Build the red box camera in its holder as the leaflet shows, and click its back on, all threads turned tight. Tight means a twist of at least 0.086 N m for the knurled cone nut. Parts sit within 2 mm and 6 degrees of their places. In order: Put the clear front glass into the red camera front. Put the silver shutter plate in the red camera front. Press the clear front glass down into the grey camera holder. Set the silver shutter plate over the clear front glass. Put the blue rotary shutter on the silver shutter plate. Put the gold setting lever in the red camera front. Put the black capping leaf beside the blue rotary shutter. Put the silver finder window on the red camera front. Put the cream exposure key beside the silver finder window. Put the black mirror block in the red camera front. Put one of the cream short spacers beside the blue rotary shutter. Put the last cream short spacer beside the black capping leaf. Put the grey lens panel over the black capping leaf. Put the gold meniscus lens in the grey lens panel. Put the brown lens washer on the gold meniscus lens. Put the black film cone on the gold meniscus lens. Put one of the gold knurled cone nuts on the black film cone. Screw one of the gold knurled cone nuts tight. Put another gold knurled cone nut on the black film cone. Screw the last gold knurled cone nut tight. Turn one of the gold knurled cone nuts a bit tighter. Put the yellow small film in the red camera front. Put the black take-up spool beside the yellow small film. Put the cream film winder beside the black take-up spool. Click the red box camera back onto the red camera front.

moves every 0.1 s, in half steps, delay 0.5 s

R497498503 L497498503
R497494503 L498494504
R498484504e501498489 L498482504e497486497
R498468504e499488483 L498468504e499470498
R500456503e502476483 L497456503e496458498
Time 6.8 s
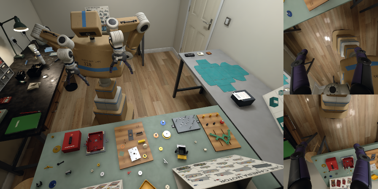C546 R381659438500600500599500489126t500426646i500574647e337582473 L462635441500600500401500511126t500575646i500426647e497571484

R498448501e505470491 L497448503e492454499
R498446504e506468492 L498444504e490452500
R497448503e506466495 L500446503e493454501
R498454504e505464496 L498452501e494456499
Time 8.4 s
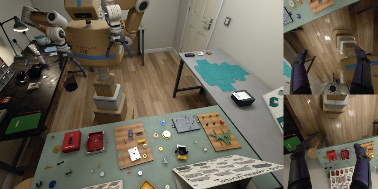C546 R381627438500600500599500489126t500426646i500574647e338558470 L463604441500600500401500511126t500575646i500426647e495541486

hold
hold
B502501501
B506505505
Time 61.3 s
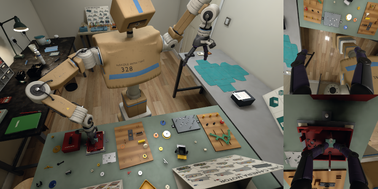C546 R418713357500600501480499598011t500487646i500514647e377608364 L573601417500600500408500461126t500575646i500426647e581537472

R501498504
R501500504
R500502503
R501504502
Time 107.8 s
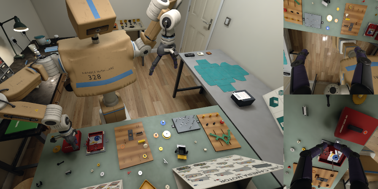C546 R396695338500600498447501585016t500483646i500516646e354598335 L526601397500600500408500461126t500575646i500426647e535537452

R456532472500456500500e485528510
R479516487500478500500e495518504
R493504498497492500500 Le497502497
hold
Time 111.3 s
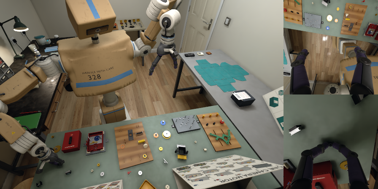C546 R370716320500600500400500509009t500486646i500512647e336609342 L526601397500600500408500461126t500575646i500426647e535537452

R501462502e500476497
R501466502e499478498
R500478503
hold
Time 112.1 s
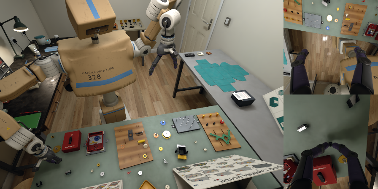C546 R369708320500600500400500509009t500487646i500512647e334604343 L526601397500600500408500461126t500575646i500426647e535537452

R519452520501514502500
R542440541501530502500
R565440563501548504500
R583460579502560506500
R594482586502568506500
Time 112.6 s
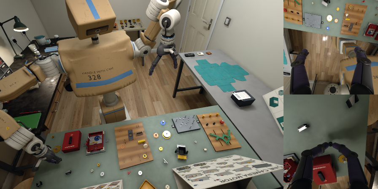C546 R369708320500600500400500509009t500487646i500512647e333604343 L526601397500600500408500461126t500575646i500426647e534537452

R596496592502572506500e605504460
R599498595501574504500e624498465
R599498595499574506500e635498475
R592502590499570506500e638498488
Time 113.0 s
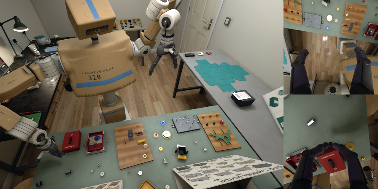C546 R377697327499600500405499530009t500487646i500512647e335600342 L526601397500600500408500461126t500575646i500426647e534537452

R567520569501554504500e609508501
R541538544500534503500e572524506
R521548522500518500500
R504546507
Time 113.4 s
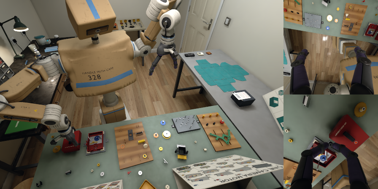C546 R397695346496600502431496572009t500487646i500512647e355600334 L526601397500600500408500461126t500575646i500426647e535537452

R498526501
R497508500
hold
R497498503
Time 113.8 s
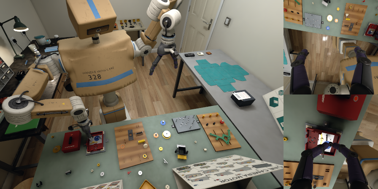C546 R413699360493600504465494593009t500487646i500512647e379602334 L527601398500600500408500461126t500575646i500426647e535536452

R497500503
R498508501501502502500
R498516501501502504500
R497516503
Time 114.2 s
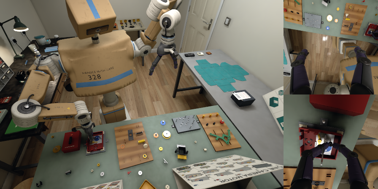C546 R413706361493600504467494594009t500487646i500512647e381608334 L526601397500600500408500461126t500575646i500426647e535537452

R498510501
R498502501
hold
hold
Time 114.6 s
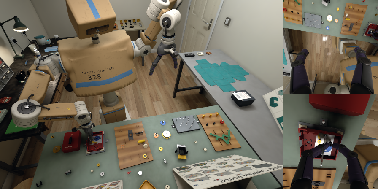C546 R413707361493600504468494594009t500487646i500512647e381608334 L527601397500600500408500461126t500575646i500426647e535537452

R498498501
hold
hold
R496498501
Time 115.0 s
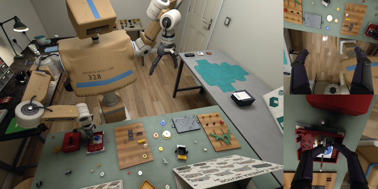C546 R413710361491600505468493594009t500487646i500512647e382610335 L527601397500600500408500461126t500575646i500426647e535537452

hold
hold
hold
R498502501
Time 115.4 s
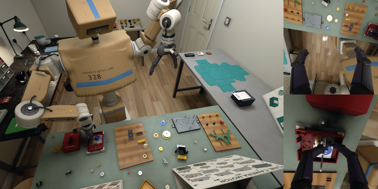C546 R413710361491600505468493594009t500487646i500512647e382610335 L527601397500600500408500461126t500575646i500426647e535537452

R498504501
R497506503
R498504501
R498502501
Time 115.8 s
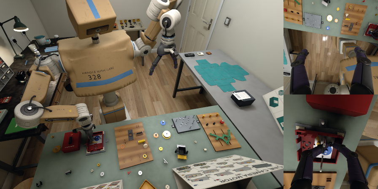C546 R413710361491600505468493594009t500487646i500512647e381610334 L527601397500600500408500461126t500575646i500426647e535537452

hold
hold
hold
Rt500501500
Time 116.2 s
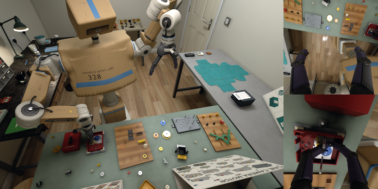C546 R413711361491600505468493594009t500487646i500512647e381611335 L527601397500600500408500461126t500575646i500426647e535537452

Rt500499500i500499500
Rt500498500i500502500
Rt500496500i500504500
hold
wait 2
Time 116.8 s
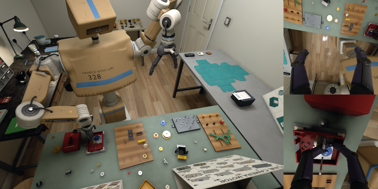C546 R413711361491600505468493594009t500487646i500512647e381612335 L527601397500600500408500461126t500575646i500426647e535537452

Ri500504501
Rt500499500
Ri500505501
hold
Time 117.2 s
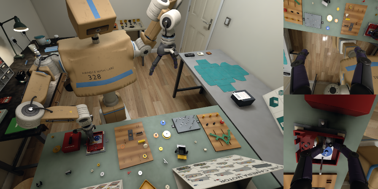C546 R413711361491600505468493594014t500484646i500514646e381612335 L527601397500600500408500461126t500575646i500426647e535537452

Ri500505501
Ri500505501
R497492503i500506501
R498478501i500506502
R500458500t500501500
R500436500i500501500
R498428501i500498499
R500434503501500502500i500497499
R498456501t500499500
R498480501
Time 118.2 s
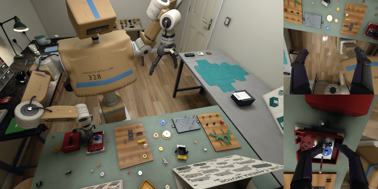C546 R413710361491600505468493594019t500483646i500518647e381610334 L527601397500600500408500461126t500575646i500426647e535537452

hold
hold
R497510503494504489500i500499500
R497524505490508482500t500502500i500497499
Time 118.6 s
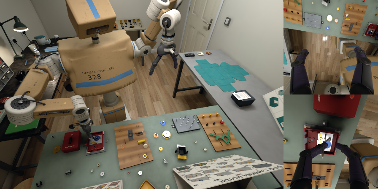C546 R413696361492600504468493594018t500484646i500518647e380601333 L527601397500600500408500461126t500575646i500426647e535537452

R495542504491506486500t500499500i500499500
R497554503t500501499i500497499e496542501
R498556501t500500501i500501500e500542503
R500550503t500501500e501540504
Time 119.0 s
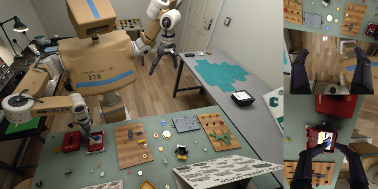C546 R413694361491599505468492594018t500483646i500517647e380599333 L527601397500600500408500461126t500575646i500426647e535537452

R498536504e500526503
R497520503
R498508501
Ri500502501
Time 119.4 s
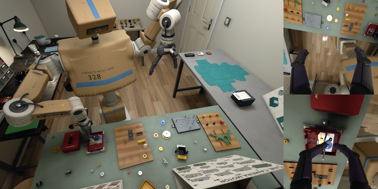C546 R412702361499600500471500596016t500483646i500515646e376606333 L526601397500600500408500461126t500575646i500426647e535537452

Ri500503502
hold
Ri500504502
Ri500505502
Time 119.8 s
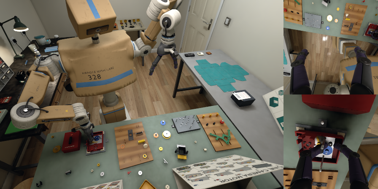C546 R413711361499600500471500596014t500484646i500514645e377612334 L527601397500600500408500461126t500575646i500426647e535536452

Rt500504500i500498501
Ri500497501
Ri500496501
Rt500500499i500499499
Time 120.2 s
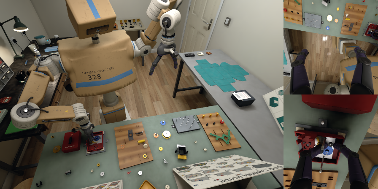C546 R413711361499600500471500596013t500484646i500513646e377612334 L527601397500600500408500461126t500575646i500426647e535537452

Rt500502499i500496498
hold
Rt500505499i500496499
hold
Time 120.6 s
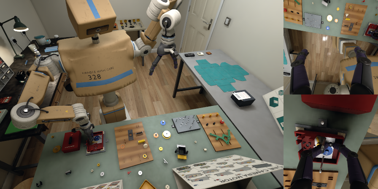C546 R413711361499600500471500596009t500486646i500512647e377612334 L527601397500600500408500461126t500575646i500426647e535537452

hold
hold
R498498501500498500500
R498498501500494500500
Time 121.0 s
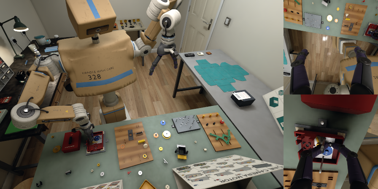C546 R412711361499600500471500596008t500486646i500511646e377612334 L527601397500600500408500461126t500575646i500426647e535537452

R498498501500490500500
R500498503499486498500
R500498503499486498500
R498498501500486500500
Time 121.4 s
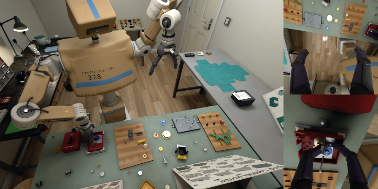C546 R412711361499600500471500596007t500487646i500511646e377612334 L527601397500600500408500461126t500575646i500426647e535537452

R498498501500488500500
R498498501500492500500
hold
hold
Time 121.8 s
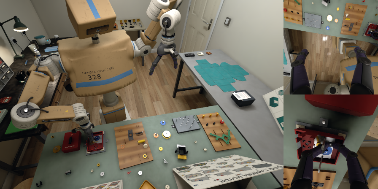C546 R413711361500600500463500593007t500487646i500511647e377612334 L527601397500600500408500461126t500575646i500426647e535537452

Rt500502499
Rt500501500i500499500
Rt500499500i500501500
Rt500497500i500503500
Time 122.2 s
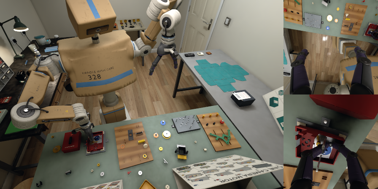C546 R412711361500600500457500590007t500487646i500511647e377612334 L527601397500600500408500461126t500575646i500426647e535537452

Rt500496500i500504500
hold
Rt500499500
Ri500504501
Rt500501500
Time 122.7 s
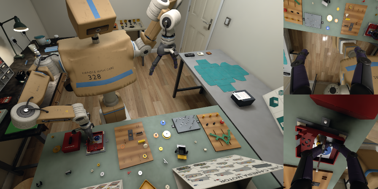C546 R412711361500600500457500590009t500486646i500512647e377612334 L527601397500600500408500461126t500575646i500426647e535537452

Ri500505501
hold
Ri500506501
Ri500506501
R498496504i500506501
R498486504i500507502
R500470503
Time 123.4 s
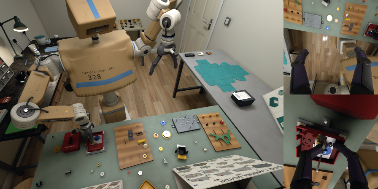C546 R413711361500600500457500590013t500484646i500514646e377612334 L527601397500600500408500461126t500575646i500426647e535537452

R500446500
R498430501i500499500
R498432501t500499500i500497499
R498446501
R498468501
hold
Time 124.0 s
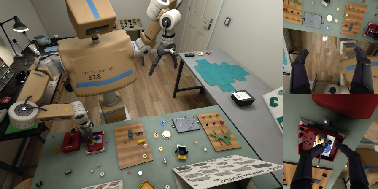C546 R412707361500600500457500590019t500484646i500520648e377610334 L527601397500600500408500461126t500575646i500426647e535537452

hold
hold
R490498482t500497500i500503500
R481500458
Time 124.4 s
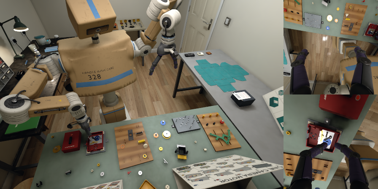C546 R412694361500600500457500590018t500483646i500518647e376600333 L527601397500600500408500461126t500575646i500426647e535537452

R468500430502502499500
R459500409e423488504
R453502396499504498500e428486507
R451502390
R451502390
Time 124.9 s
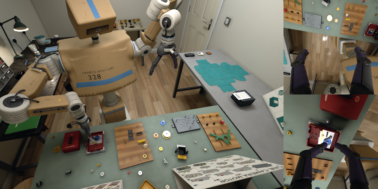C546 R412694359500600500457500590019t500482646i500518647e374599333 L527601397500600500408500461126t500575646i500426647e535537452

R452504392500502500500
R457518401498504501500
R461532408
R471534433497502500500
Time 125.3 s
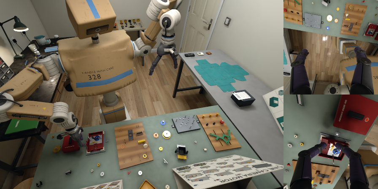C546 R404695342500600501458499591024t500480646i500520647e359597334 L526601397500600500408500461126t500575646i500426647e535537452

R481528458
R492514481
R499502496
hold
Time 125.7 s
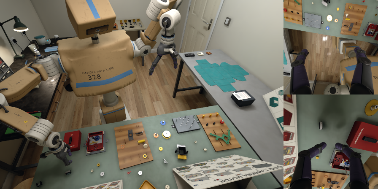C546 R394697318500600501460499592024t500480646i500520647e352597335 L526601397500600500408500461126t500575646i500426647e535537452

hold
hold
hold
R501496504
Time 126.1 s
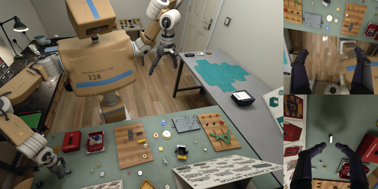C546 R390703307501600501461499592024t500480646i500520647e354601335 L526601397500600500408500461126t500575646i500426647e535537452

hold
hold
hold
R500516503
R501534504
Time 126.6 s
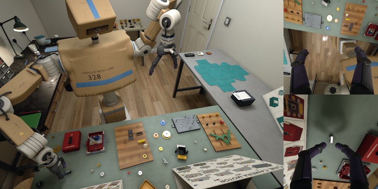C546 R390703307500600500461500592024t500480646i500520647e354601335 L526601397500600500408500461126t500575646i500426647e535537452

R501544504
R500540503498500501500
R500532503
R500522503
